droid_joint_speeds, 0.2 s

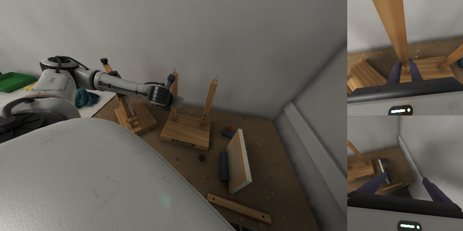R joints 15 137 49 136 -50 70 -111, 314 -179 1242, 64 0 -77, 0 -100 0, 128. L joints 80 79 -97 130 31 -76 93, 481 410 936, 62 35 -71, 49 -87 0, 27. Torso joints 376. Base. Head 45 45. Camera 127 58 1348, 50 50 -71, 71 -71 0

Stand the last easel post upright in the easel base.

[0.00, 0.00, 0.00, 0.00, 0.00, 0.00, 0.00, 0.00, -0.07, -0.02, -0.03, -0.03, -0.08, 0.04, 0.06, 1.00, 0.000, 0.000, 0.000, 0.00, 0.00, 0.00]
